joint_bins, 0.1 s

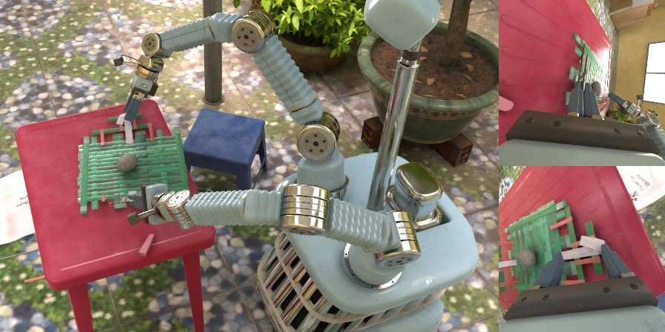R joints 34 21 -13 84 30 52 133, 522 -548 552, 52 22 -82, -19 -91 -36, 70. L joints -11 46 20 93 53 12 150, 602 -171 577, 36 -79 -50, -13 -57 81, 5. Torso joints 166. Camera 800 1007 1832, -29 -66 -69, -93 38 3

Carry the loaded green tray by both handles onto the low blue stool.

128 128 128 130 129 126 127 191 128 128 128 128 128 128 128 0 128
